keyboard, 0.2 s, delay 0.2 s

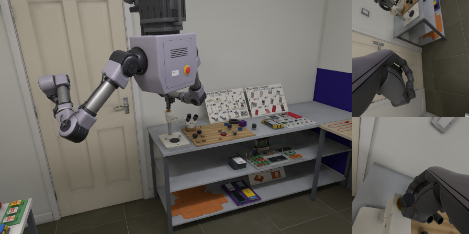R -89 601 1974, -1 100 0, 2 0 100, 28, tips 15 24 124, 22 68 125, 5 67 125, -12 42 56, -28 40 51. L -633 427 1283, -43 90 2, -53 -23 -81, 0, tips 15 -40 108, 21 -51 109, 5 -44 68, -12 -41 61, -27 -38 55. Base. Camera 1639, -2 33 94, 100 5 0

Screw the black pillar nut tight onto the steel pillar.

R> d1 e22 x15 thumb 0 3 -1 middle 0 -1 0
